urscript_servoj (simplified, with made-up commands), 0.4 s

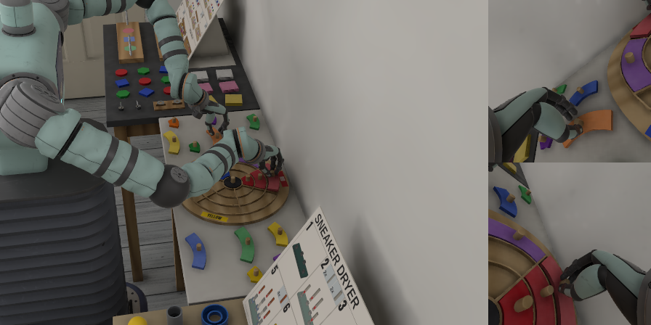R joints 56 21 -61 68 37 -47 49, 601 -7 40, 21 2 -98, 84 51 19, 5, tips 12 31 104, 20 48 105, 5 49 105. L joints 82 52 -113 106 50 -71 143, 488 220 35, 0 0 -100, -94 -34 0, 17, tips 12 -25 104, 20 -54 105, 5 -54 105. Torso joints 283. Base. Camera 244 -1246 1051, 17 78 -61, 98 -20 3
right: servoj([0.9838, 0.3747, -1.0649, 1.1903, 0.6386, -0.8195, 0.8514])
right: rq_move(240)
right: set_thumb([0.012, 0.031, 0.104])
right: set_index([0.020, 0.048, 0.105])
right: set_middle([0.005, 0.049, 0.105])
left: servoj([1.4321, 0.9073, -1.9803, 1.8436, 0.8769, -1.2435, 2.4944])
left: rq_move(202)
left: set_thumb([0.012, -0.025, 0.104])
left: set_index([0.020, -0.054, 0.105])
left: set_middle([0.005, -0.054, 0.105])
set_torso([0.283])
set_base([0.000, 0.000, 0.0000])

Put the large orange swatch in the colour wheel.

right: servoj([1.0629, 0.3449, -1.0967, 1.0532, 0.9499, -0.8457, 0.7033])
right: rq_move(239)
right: set_thumb([0.012, 0.030, 0.104])
right: set_index([0.020, 0.049, 0.105])
right: set_middle([0.005, 0.050, 0.105])
left: servoj([1.4043, 0.8857, -1.9825, 1.8081, 0.8501, -1.2290, 2.4989])
left: rq_move(242)
left: set_thumb([0.014, -0.033, 0.103])
left: set_index([0.020, -0.047, 0.104])
left: set_middle([0.005, -0.048, 0.104])
set_base([0.000, 0.000, 0.0003])
